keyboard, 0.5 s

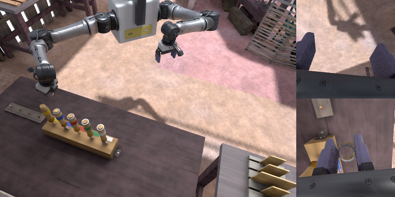R -476 779 626, -32 94 12, 34 -1 94, 30. L 145 707 862, 0 100 0, -89 0 -45, 94. Base. Camera 983, 5 79 61, 100 -6 0

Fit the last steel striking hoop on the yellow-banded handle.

R> d4 r50 s51 x30
